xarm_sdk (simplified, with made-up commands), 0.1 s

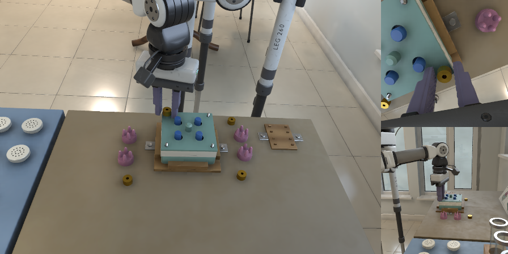R 622 -23 69, 0 1 -100, 15 -99 -1, 24. Base. Camera 1074 155 489, -70 -19 -69, -33 94 8
arm.set_servo_cartesian([622.1, -23.1, 68.7, -179.5, 0.0, 8.5])
arm.set_gripper_position(185)
base.move(0.0, 0.0, 0.0)

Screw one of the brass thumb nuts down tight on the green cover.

arm.set_servo_cartesian([622.1, -23.1, 68.7, -179.5, 0.0, 30.5])
arm.set_gripper_position(84)
base.move(0.0, 0.1, 0.0)
